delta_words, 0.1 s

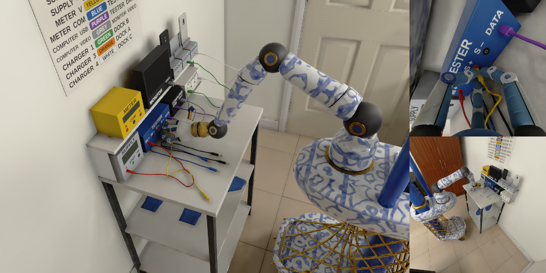R -205 889 1021, -87 33 38, 31 94 -12, 6, tips 0 -8 145, 11 7 146, -10 6 146. Base. Camera 1749, -3 67 74, 100 4 0

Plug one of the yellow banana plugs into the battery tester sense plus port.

R left 1 open 2t500498500i501501500m499501500 B500500500
